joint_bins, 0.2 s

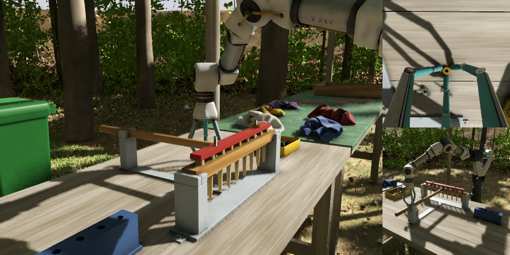R joints 128 52 115 69 44 55 -109, 257 -844 11, 0 0 -100, -99 -15 0, 24, tips 0 -18 199, 17 10 199, -16 9 199. Torso joints 315. Base. Camera 636 206 369, -29 -93 -21, -95 30 -1

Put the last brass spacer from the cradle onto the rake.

128 128 128 128 128 128 128 24 128 131 128 127 127 128 130 127 128 128 128 128 128
